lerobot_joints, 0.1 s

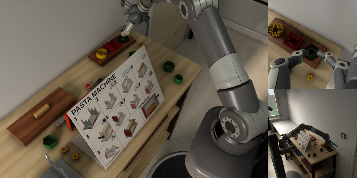R joints 30 52 -14 70 30 58 -9, 730 -379 91, 46 14 -88, 32 -95 2, 29, tips 0 -28 176, 30 119 162, 0 24 178, -30 116 164. Torso joints 753. Base. Camera 199 518 915, 27 -55 -79, -86 -50 5
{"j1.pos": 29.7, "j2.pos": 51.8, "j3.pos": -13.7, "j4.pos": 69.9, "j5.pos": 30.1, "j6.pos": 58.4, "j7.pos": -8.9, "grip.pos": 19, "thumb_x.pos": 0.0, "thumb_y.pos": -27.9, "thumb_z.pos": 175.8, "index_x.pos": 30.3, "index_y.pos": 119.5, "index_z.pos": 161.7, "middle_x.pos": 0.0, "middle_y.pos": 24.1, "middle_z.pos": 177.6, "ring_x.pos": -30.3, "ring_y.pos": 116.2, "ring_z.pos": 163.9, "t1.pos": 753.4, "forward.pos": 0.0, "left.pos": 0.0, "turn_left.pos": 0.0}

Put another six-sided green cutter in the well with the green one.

{"j1.pos": 29.7, "j2.pos": 51.8, "j3.pos": -13.5, "j4.pos": 70.3, "j5.pos": 30.8, "j6.pos": 57.2, "j7.pos": -9.1, "grip.pos": 9, "thumb_x.pos": 0.0, "thumb_y.pos": -26.4, "thumb_z.pos": 174.9, "index_x.pos": 30.3, "index_y.pos": 119.7, "index_z.pos": 161.8, "middle_x.pos": 0.0, "middle_y.pos": 21.6, "middle_z.pos": 177.0, "ring_x.pos": -30.3, "ring_y.pos": 116.2, "ring_z.pos": 164.0, "t1.pos": 753.4, "forward.pos": 0.1, "left.pos": 0.0, "turn_left.pos": 0.0}
